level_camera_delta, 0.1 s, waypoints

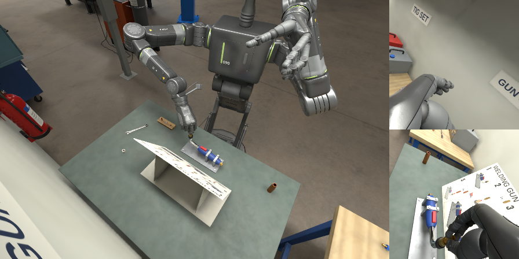R -12 700 551, 0 100 0, 43 0 -90, 0, tips 15 39 124, 24 53 125, 6 54 125, -10 43 56, -22 42 51. L 169 219 392, -83 31 -46, -47 4 88, 96, tips 15 12 123, 21 -106 124, 4 -106 125, -13 -107 122, -28 -104 102. Base. Camera 878, 1 79 62, 100 -1 0

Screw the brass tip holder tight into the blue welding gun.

R501500500500583500500t502510496i499497499m500494497r500500500l501499500 L500500501500500500500 B500500500
